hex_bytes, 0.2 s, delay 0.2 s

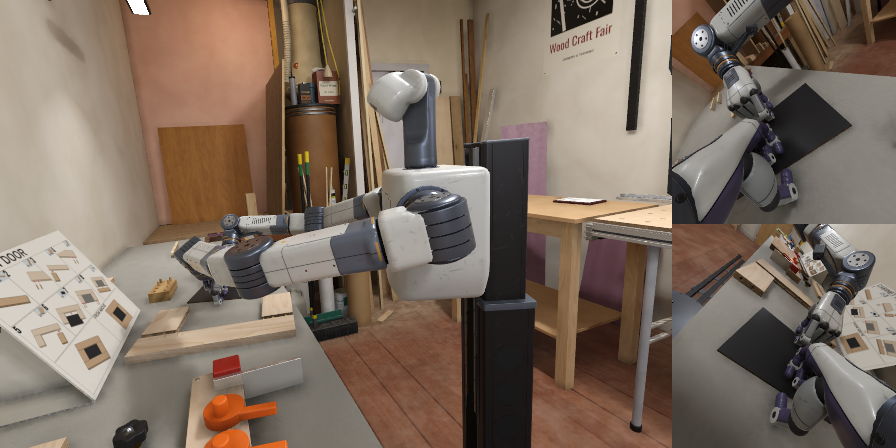R -382 388 1113, 0 99 -11, 4 -11 -99, 13, tips 17 27 107, 17 66 107, 6 43 75, -10 40 66, -21 39 59. L -377 389 978, 0 99 11, 4 11 -99, 13, tips 17 -27 106, 17 -66 107, 6 -43 74, -10 -41 66, -21 -39 59. Base. Camera 386, -1 18 98, 100 8 0

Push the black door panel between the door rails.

80782C805800800800DA68008008008008008008008008008008008008008008007FD7CD811800800800DBE800800800800800800800800800800800800800800800800800800
